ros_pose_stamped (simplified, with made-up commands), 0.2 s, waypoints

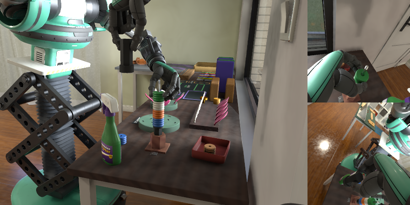R 522 -323 339, -1 -1 -100, -100 5 1, 10, tips 16 29 124, 16 63 125, 6 45 63, -10 43 56, -22 42 51. L 522 -118 179, -1 -77 -64, -100 -1 3, 30, tips 15 -22 125, 25 -66 126, 6 -67 126, -10 -43 56, -22 -42 51. Base. Camera 800 -821 370, -38 88 -28, 92 40 2
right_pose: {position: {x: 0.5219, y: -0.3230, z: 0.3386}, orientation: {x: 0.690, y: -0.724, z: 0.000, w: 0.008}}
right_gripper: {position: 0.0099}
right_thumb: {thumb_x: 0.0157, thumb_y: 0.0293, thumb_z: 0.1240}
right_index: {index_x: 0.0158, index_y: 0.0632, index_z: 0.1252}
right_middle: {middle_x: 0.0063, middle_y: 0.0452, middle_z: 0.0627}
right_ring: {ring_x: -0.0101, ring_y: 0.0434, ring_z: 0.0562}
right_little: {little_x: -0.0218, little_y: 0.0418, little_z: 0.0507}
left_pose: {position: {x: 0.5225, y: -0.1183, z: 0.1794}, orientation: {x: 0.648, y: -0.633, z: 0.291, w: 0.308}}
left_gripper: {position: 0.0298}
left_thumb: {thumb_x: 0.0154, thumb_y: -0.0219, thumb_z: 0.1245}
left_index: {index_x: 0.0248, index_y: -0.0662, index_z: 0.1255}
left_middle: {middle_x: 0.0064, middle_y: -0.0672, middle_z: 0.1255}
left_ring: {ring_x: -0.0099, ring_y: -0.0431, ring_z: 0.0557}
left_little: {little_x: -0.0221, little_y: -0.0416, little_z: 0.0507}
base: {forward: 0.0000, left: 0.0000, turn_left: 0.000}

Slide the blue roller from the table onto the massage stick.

right_pose: {position: {x: 0.5217, y: -0.3227, z: 0.3387}, orientation: {x: 0.690, y: -0.724, z: 0.000, w: 0.008}}
right_gripper: {position: 0.0000}
right_thumb: {thumb_x: 0.0162, thumb_y: 0.0406, thumb_z: 0.1212}
right_index: {index_x: 0.0172, index_y: 0.0527, index_z: 0.1221}
right_middle: {middle_x: 0.0060, middle_y: 0.0445, middle_z: 0.0627}
right_ring: {ring_x: -0.0102, ring_y: 0.0436, ring_z: 0.0561}
right_little: {little_x: -0.0210, little_y: 0.0410, little_z: 0.0512}
left_pose: {position: {x: 0.5223, y: -0.1184, z: 0.1794}, orientation: {x: 0.648, y: -0.633, z: 0.291, w: 0.308}}
left_gripper: {position: 0.0148}
left_thumb: {thumb_x: 0.0164, thumb_y: -0.0369, thumb_z: 0.1215}
left_index: {index_x: 0.0238, index_y: -0.0592, index_z: 0.1245}
left_middle: {middle_x: 0.0055, middle_y: -0.0602, middle_z: 0.1235}
left_ring: {ring_x: -0.0100, ring_y: -0.0434, ring_z: 0.0556}
left_little: {little_x: -0.0215, little_y: -0.0418, little_z: 0.0513}
base: {forward: 0.0001, left: 0.0001, turn_left: 0.000}
